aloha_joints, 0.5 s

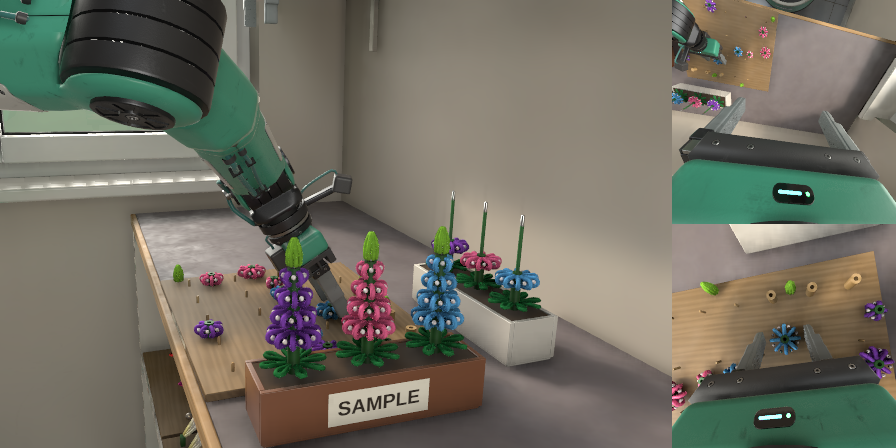R joints 93 45 -116 108 -129 58 81, 644 -229 38, 50 -2 -86, -2 -100 1, 57. L joints 118 18 -91 72 -67 104 -123, 627 62 431, 0 0 -100, 0 100 0, 110. Torso joints 602. Base. Camera 315 -996 358, 38 89 -25, 92 -39 2
[2.055, 0.309, -1.594, 1.263, -1.163, 1.823, -2.140, 1.00, 1.627, 0.779, -2.029, 1.881, -2.245, 1.011, 1.409, 0.52, 0.602, 0.000, 0.000, 0.000]

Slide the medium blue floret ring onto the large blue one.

[2.055, 0.309, -1.594, 1.263, -1.163, 1.823, -2.140, 1.00, 1.613, 0.778, -2.029, 1.874, -2.260, 1.003, 1.415, 0.16, 0.602, 0.000, 0.000, 0.000]
